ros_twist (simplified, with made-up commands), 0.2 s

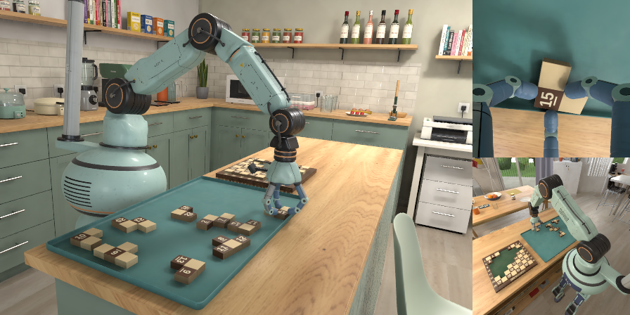R -52 -587 868, 0 -1 -100, 92 -39 0, 36, tips 0 -26 133, 23 13 133, -22 13 133. Base. Camera -940 -890 1245, 87 44 -24, 46 -89 5

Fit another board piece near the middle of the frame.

twist: {linear: {x: 0.000, y: 0.000, z: 0.000}, angular: {x: 0.00, y: 0.00, z: 0.00}}
gripper: {position: 0.021}
thumb: {thumb_x: 0.000, thumb_y: -0.012, thumb_z: -0.003}
index: {index_x: 0.005, index_y: 0.004, index_z: -0.005}
middle: {middle_x: -0.008, middle_y: 0.002, middle_z: -0.007}
cmd_vel: {linear: {x: 0.000, y: 0.000}, angular: {z: 0.00}}
